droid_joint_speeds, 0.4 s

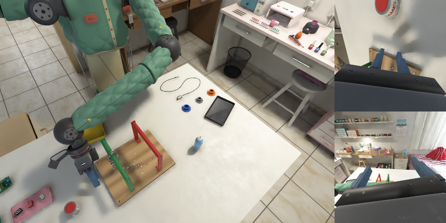R joints 10 107 28 137 58 -43 -123, 595 -339 1371, 97 23 -7, 24 -95 21, 110. L joints 86 -5 -94 69 52 -76 170, 908 -311 835, 59 0 -81, -81 0 -59, 34. Torso joints 543. Camera 1198 -200 1523, -50 32 -80, 50 86 3

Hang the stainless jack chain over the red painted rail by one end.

[-0.01, -0.02, -0.01, 0.02, -0.04, -0.01, 0.01, 0.00, 0.06, -0.01, 0.07, 0.08, 0.03, -0.12, 0.02, 0.69, 0.015]
